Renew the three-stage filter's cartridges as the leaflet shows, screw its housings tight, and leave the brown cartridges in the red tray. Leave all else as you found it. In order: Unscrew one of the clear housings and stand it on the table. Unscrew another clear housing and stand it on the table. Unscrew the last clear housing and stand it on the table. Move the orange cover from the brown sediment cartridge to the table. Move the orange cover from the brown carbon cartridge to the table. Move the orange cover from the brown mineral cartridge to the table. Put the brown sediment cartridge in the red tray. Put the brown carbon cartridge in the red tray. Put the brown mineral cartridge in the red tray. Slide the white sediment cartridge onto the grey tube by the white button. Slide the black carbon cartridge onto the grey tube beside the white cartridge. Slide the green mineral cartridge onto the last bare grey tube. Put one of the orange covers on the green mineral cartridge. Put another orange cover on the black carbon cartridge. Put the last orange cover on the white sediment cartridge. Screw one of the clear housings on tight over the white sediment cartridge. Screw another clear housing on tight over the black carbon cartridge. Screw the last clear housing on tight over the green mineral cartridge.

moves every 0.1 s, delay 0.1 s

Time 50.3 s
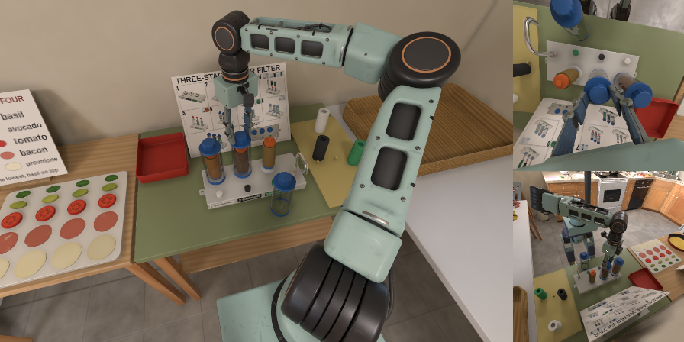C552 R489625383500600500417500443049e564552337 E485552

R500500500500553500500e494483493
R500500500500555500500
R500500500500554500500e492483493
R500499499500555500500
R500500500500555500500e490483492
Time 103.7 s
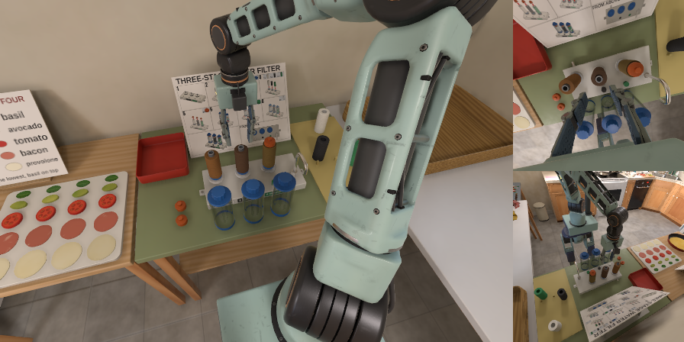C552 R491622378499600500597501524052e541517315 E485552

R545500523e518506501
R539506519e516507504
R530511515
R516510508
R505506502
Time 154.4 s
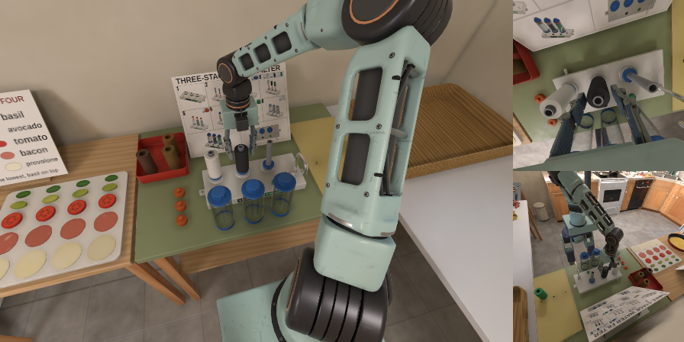C552 R489641382500600500597500524058e542527327 E485552

R517459503500503500500e510486481
R533471506499504500500
R547487508499505500500
R553497509500505500500
R553499508500505500500
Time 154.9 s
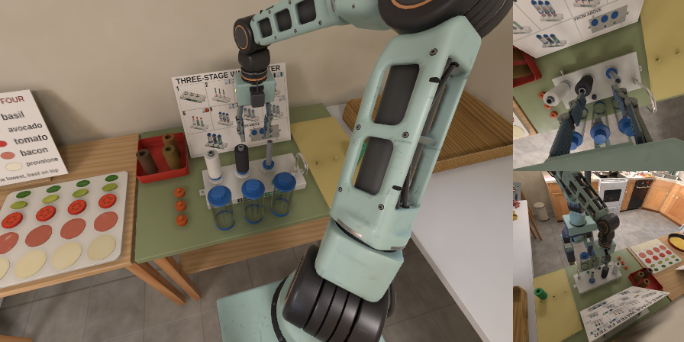C552 R503625385500600500598500519061e548520317 E485552

R553499508500504499500e522503492
R553500509500504499500
R554501510500505500500
R554501509500505500500
R553502508500505499500
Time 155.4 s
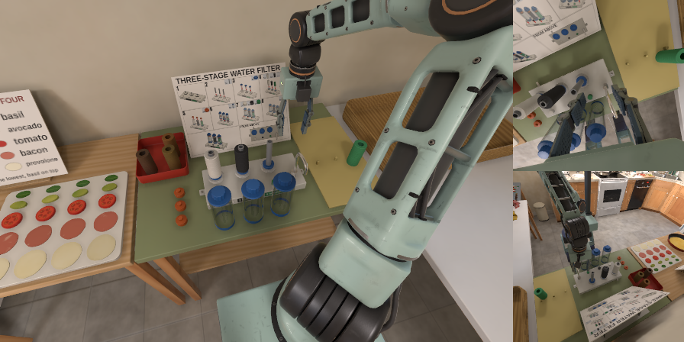C552 R533624389499600500599501510061e559521312 E485552

R553505508500505499500e520510499
R551510509500504500500
R551515509500504500500
R550518508500505499500
R550519508500505499500
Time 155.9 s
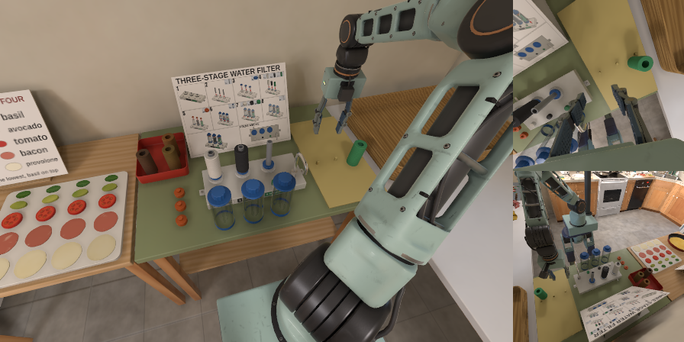C552 R561629394499600500600501501061e570527312 E485552

R550518508500505499500e520521506
R549519508501505499500
R543519508501504500500
R534518506501503500500
R519513503
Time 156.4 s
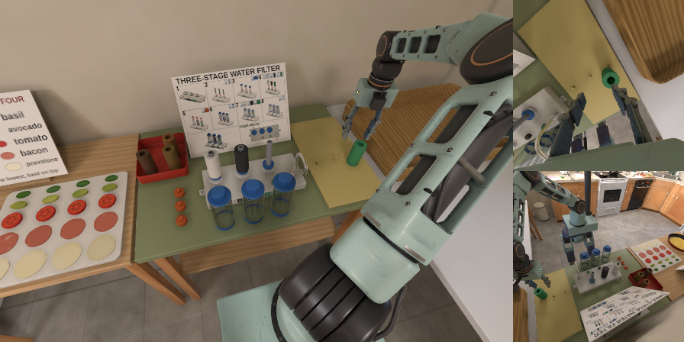C552 R588639398499600500600501492061e580539316 E485552

R507506501
R500502501
R499501500500500499500
hold
R500500500
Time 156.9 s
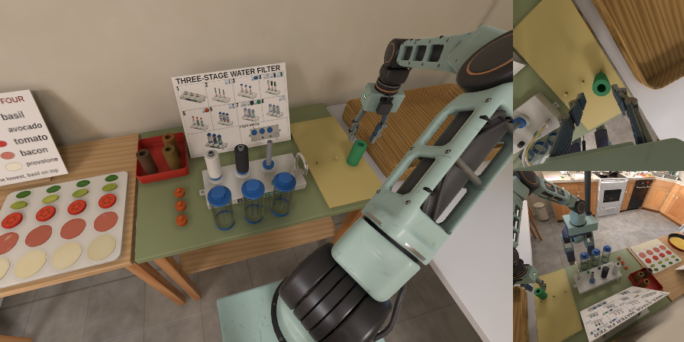C552 R593643399500600500600500491061e582542317 E485552

hold
hold
hold
R504511501
R507523502
R505528502
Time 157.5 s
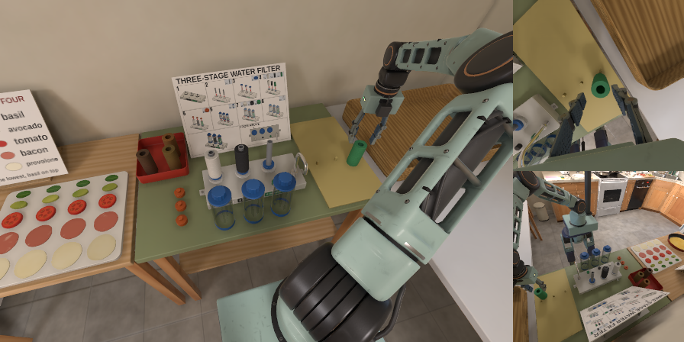C552 R594646399500600500600500491061e582543318 E485552

R502526501e506514505
R500515500
hold
hold
R500500500500501500472
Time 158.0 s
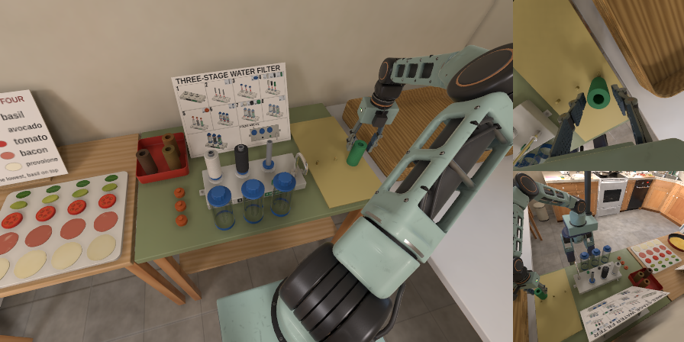C552 R595655399500600500600500491061e585549320 E485552

hold
R500500500500500500500
hold
hold
hold
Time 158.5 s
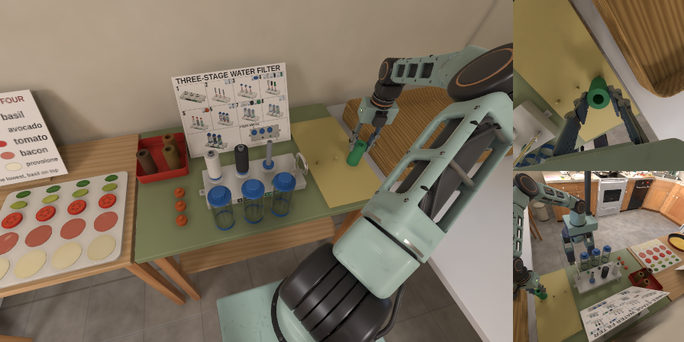C552 R595655399500600500600500491044e584549320 E485552

hold
hold
R500490500
R497478499
R488468498500498500500
R478463497500495500500
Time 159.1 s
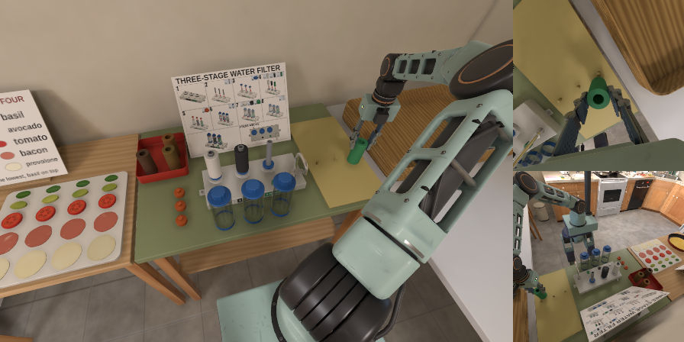C552 R595651399500600500600500491043e583546319 E485552

R467464496500494500500e487476491
R461468495499494500500e486478491
R459471495499494500500
R458472495500494501500
R458472495500495501500
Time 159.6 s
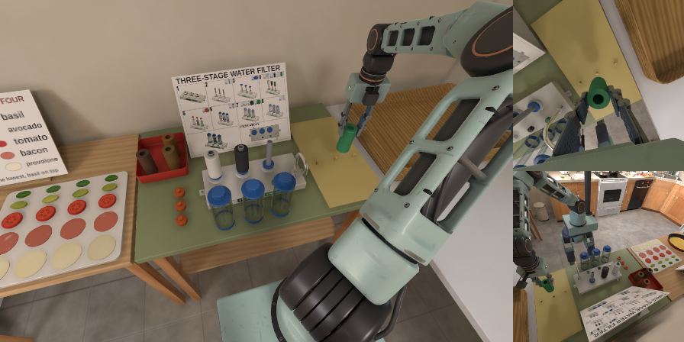C552 R577632397501600500600499501043e576533314 E485552

R459471495499495500500
R458471495499494500500e484485495
R458471495500494500500
R458472494500494501500
R456474495499494501500
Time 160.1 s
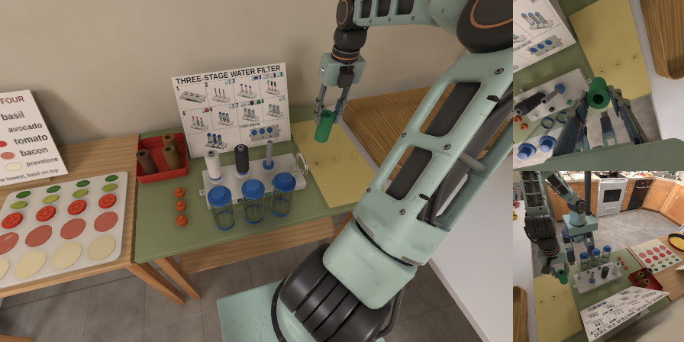C552 R554617394501600500599499512043e566523310 E485552

R455480495499495500500
R454487495500495500500e484494501
R457493494500495500500e488497502
R464496495500496501500
R478498498500497501500
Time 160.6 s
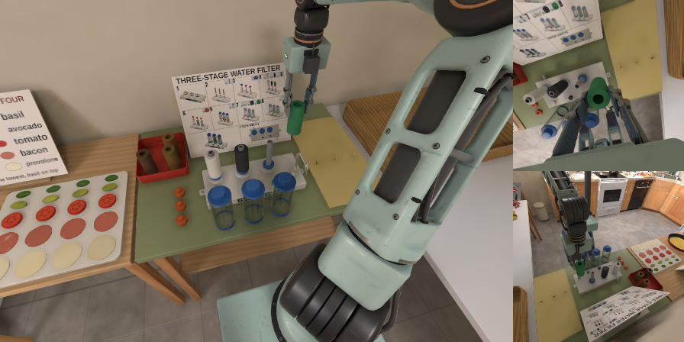C552 R531607392501600500598499521043e556518310 E485552

R490499499
hold
hold
hold
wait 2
R488499498
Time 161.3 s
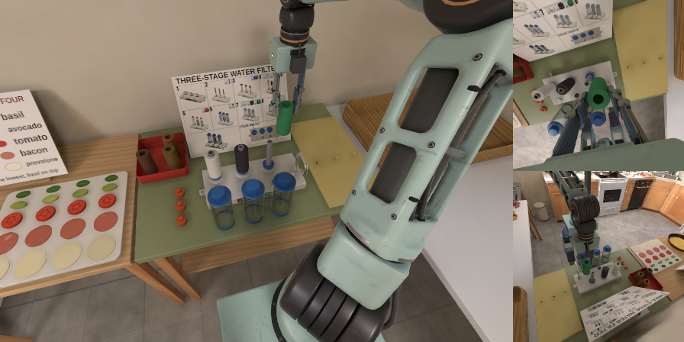C552 R523607391500600500597500524043e554518310 E485552

R476501495
R475509494
R481516495
R491517498
R497514499
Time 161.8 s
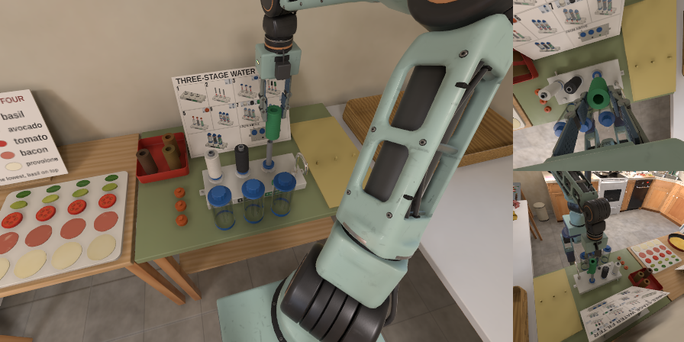C552 R513611389500600500597500524043e551518312 E485552

R500513500
R501514500
R500521500e505507508
R500530500e505510511
R500535500e504511513
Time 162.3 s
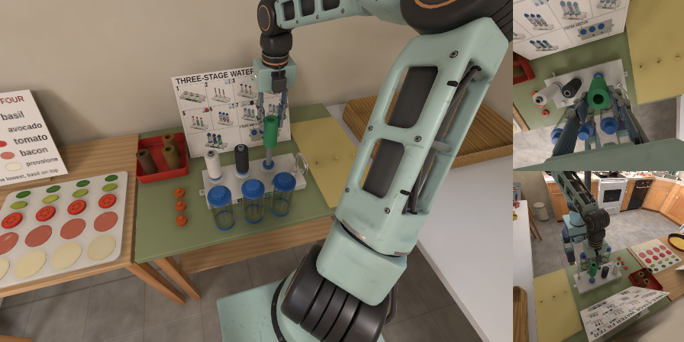C552 R513620388500600500597500524043e552520316 E485552

R500536499e503512514
R500535500
R500532500
R500524500
R500515499
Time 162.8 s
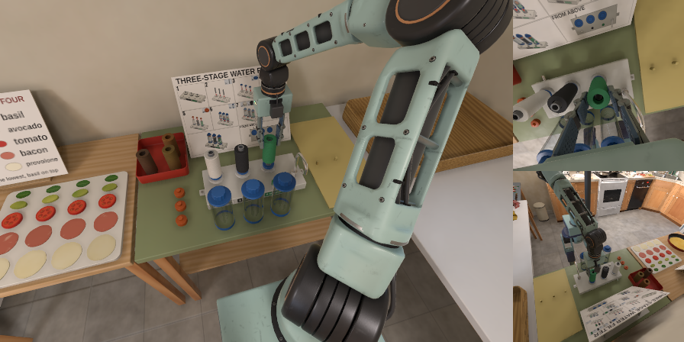C552 R513639389500600500597500524043e553527323 E485552

R500506499
hold
R500501500
hold
R500502500500500500515
hold
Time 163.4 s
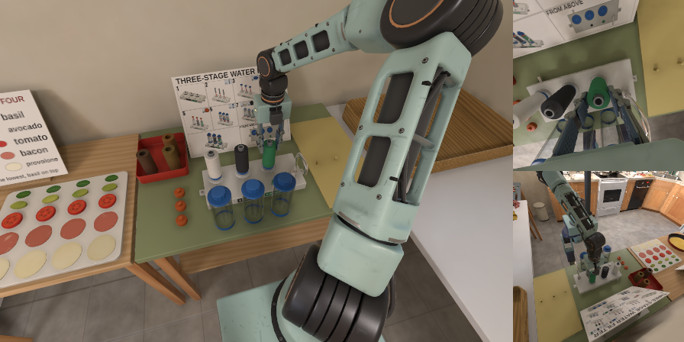C552 R513643388500600500597500524043e553528325 E485552

hold
hold
hold
hold
R500485500
R499470500500500500493
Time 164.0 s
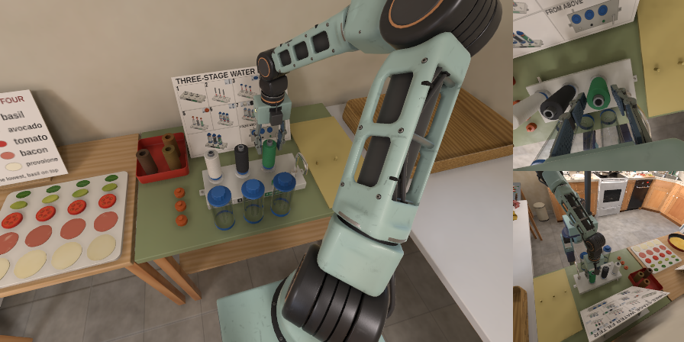C552 R513644388500600500597500524059e553528325 E485552

R494459498e497486485
R485459496e494487486
R469474491e486490494
R454492486e479495503
R447500484e476499507
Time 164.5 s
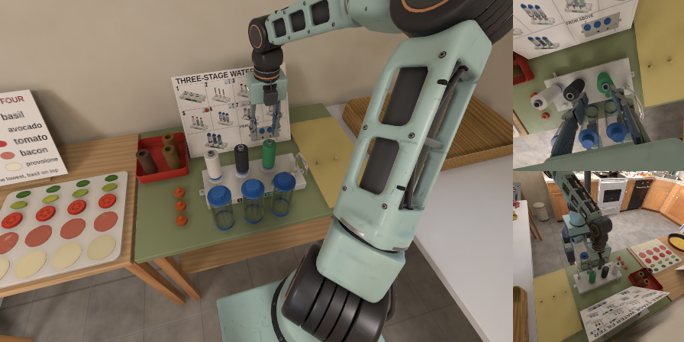C552 R505625387500600501597500524052e549521318 E485552

R447500484e475500508
R448500484e474501508
R448500485e474503509
R448500485e474505509
R448500484e472506509
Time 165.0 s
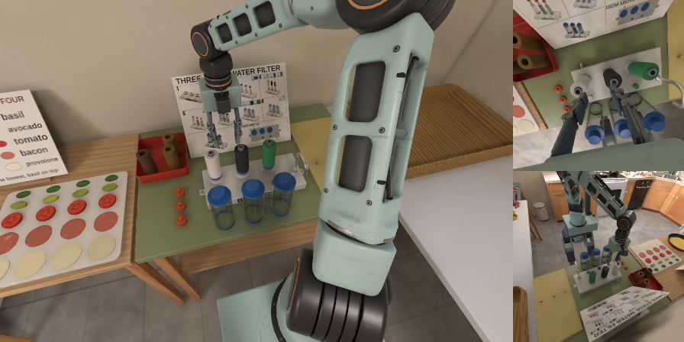C552 R476626378500600500597500524052e535521322 E485552

R448500484e471507509
R448503484e469509509
R455515486e471513512
R463529489e473517514
R471540492e476520516
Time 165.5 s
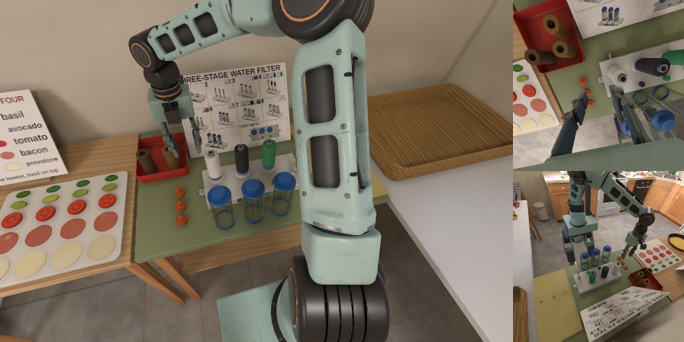C552 R449628370500600500597500524052e519526328 E485552

R476547493e477523516
R480550493e478525515
R482550494e479526514
R488546497e482524512
R494539499e487520509
